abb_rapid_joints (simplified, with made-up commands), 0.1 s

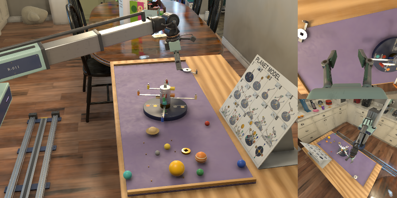R joints -17 97 221 227 -5 -87 26, 958 248 135, 19 -4 -98, -16 -99 0, 62. Torso joints 612. Camera 594 -1371 819, 12 88 -47, 99 -14 -2
MoveAbsJ [-16.5,96.7,221.2,226.6,-5.1,-86.6,25.8], v10, fine, tool0;
g_MoveTo 61.8;
Set_torso [612.1];

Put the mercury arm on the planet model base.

MoveAbsJ [-20.0,95.0,237.5,242.9,-8.1,-82.7,33.6], v800, fine, tool0;
